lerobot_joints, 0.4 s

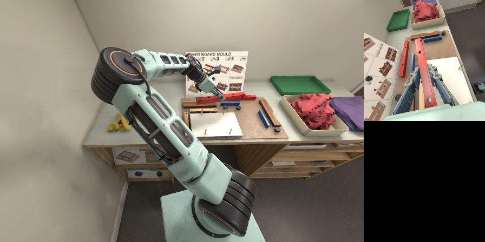R joints -43 56 -70 103 9 43 -103, 508 -232 182, -4 -71 -70, -100 6 0, 24. Torso joints 378. Base. Camera -6 117 669, 62 -15 -77, -24 -97 0
{"j1.pos": -43.2, "j2.pos": 56.2, "j3.pos": -70.0, "j4.pos": 103.0, "j5.pos": 9.5, "j6.pos": 43.1, "j7.pos": -103.4, "grip.pos": 18, "t1.pos": 378.0, "forward.pos": 0.0, "left.pos": 0.0, "turn_left.pos": 0.0}

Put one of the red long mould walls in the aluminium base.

{"j1.pos": -41.0, "j2.pos": 63.8, "j3.pos": -66.4, "j4.pos": 96.3, "j5.pos": 13.0, "j6.pos": 50.3, "j7.pos": -94.5, "grip.pos": 10, "t1.pos": 378.3, "forward.pos": 0.0, "left.pos": 0.1, "turn_left.pos": 0.0}
